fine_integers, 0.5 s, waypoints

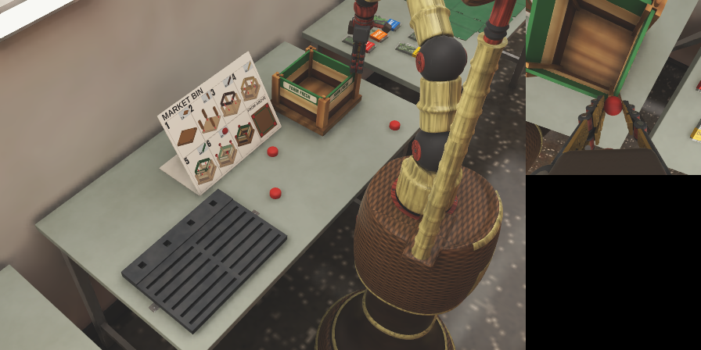R 453 -494 995, 0 0 -100, 28 -96 0, 35. Base. Camera -118 1140 2306, 34 -57 -75, -86 -50 0
45290,-49450,99497,31059,4409,-31,3526,0,0,0

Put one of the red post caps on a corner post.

45293,-49457,99549,31061,4516,-3,4544,5,3,0
